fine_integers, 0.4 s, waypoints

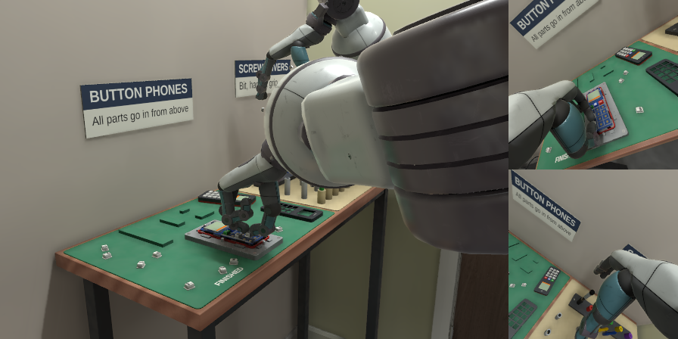R 711 -82 1058, 0 0 -100, 100 0 0, 119, tips 21 -14 152, 30 130 154, 6 130 155. L 621 271 831, 0 0 -100, -100 -3 0, 0, tips 24 -45 133, 27 -70 136, 8 -56 79. Camera 254 901 1146, 47 -84 -25, -87 -49 -1
71118,-8199,105837,-22212,-22213,1,11900,2126,-1354,15192,2996,12957,15361,572,13026,15452,62072,27102,83135,22509,-21906,-56,0,2391,-4531,13326,2734,-6980,13585,847,-5552,7905

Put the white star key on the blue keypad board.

71108,-8187,105841,-22211,-22210,6,11900,2125,-1353,15192,2996,12954,15362,572,13023,15453,61910,27285,82366,22518,-21890,-71,53,2481,-5043,13071,2819,-6473,13339,849,-5471,7966
